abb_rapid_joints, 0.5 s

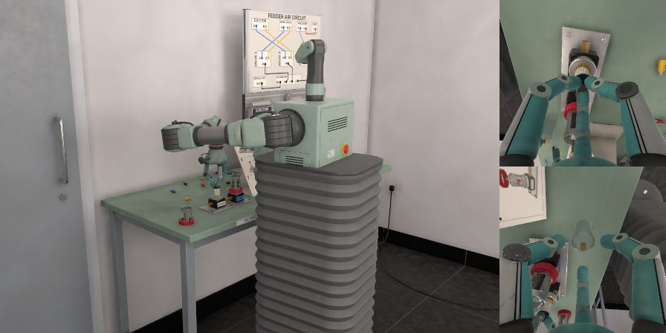R joints 83 42 -92 135 -134 109 88, 349 -163 103, 0 0 -100, -86 50 0, 53, tips 0 -35 147, 30 17 147, -30 17 147. L joints 83 19 -89 105 -133 111 80, 450 34 106, 0 0 -100, 86 50 0, 7, tips 0 12 146, 10 -5 145, -10 -6 145. Torso joints 384. Base. Camera -776 1480 632, 57 -79 -23, -81 -59 0
T_ROB_R: MoveAbsJ [82.6,42.4,-91.6,135.2,-133.7,108.6,88.3], vmax, fine, tool0;
T_ROB_R: g_MoveTo 52.9;
T_ROB_R: Set_thumb [0.0,-34.5,146.8];
T_ROB_R: Set_index [29.8,17.3,146.7];
T_ROB_R: Set_middle [-29.5,17.4,146.5];
T_ROB_L: MoveAbsJ [82.9,19.3,-88.7,105.1,-133.1,110.7,79.9], vmax, fine, tool0;
T_ROB_L: g_MoveTo 7.0;
T_ROB_L: Set_thumb [0.0,11.5,145.8];
T_ROB_L: Set_index [10.2,-5.2,145.1];
T_ROB_L: Set_middle [-10.1,-5.7,145.3];
Set_torso [384.0];
Set_base [0.0,0.0,0.0];

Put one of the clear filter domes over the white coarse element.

T_ROB_R: MoveAbsJ [78.5,42.0,-94.1,133.7,-138.3,106.1,88.9], vmax, fine, tool0;
T_ROB_R: g_MoveTo 52.7;
T_ROB_R: Set_thumb [0.0,-34.6,146.8];
T_ROB_R: Set_index [29.4,17.0,146.7];
T_ROB_R: Set_middle [-29.6,17.6,146.4];
T_ROB_L: MoveAbsJ [82.8,19.5,-88.7,105.0,-133.0,110.5,79.8], vmax, fine, tool0;
T_ROB_L: g_MoveTo 10.6;
T_ROB_L: Set_thumb [0.0,14.0,146.0];
T_ROB_L: Set_index [11.9,-6.6,145.5];
T_ROB_L: Set_middle [-12.3,-7.1,145.7];
Set_base [0.1,0.0,0.0];
